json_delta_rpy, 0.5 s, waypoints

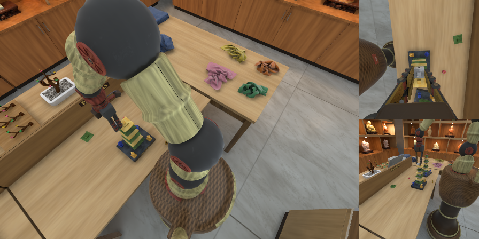R 454 -76 1115, 0 2 -100, 98 -21 0, 29. Base. Camera 3 130 1832, 21 -45 -87, -90 -43 0

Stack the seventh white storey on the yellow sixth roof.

{"arm": {"position": {"x": -10.6, "y": -43.6, "z": 3.1}, "rotation": {"roll": -0.6, "pitch": 0.5, "yaw": 0.5}, "grip": 0.15}, "base": {"forward": 0.1, "left": 0.1, "turn_left": 0.0}}
